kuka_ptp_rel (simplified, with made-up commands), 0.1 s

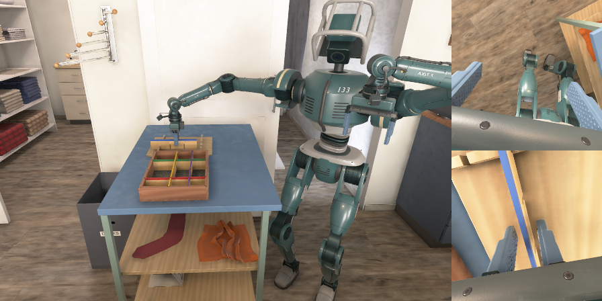R joints 67 88 -87 59 -79 72 18, 316 -699 48, 1 1 -100, -76 -65 -2, 26. L joints 131 54 -104 117 120 -98 62, 356 216 324, 0 0 -100, 0 -100 0, 110. Torso joints 401. Base. Camera 1282 389 650, -72 -56 -41, -62 79 1

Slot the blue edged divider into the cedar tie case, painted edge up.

R: PTP_REL {A1 -0.28, A2 -0.19, A3 -0.17, A4 -0.27, A5 0.27, A6 -0.35, A7 -0.14}
R: GRIP(0.2)
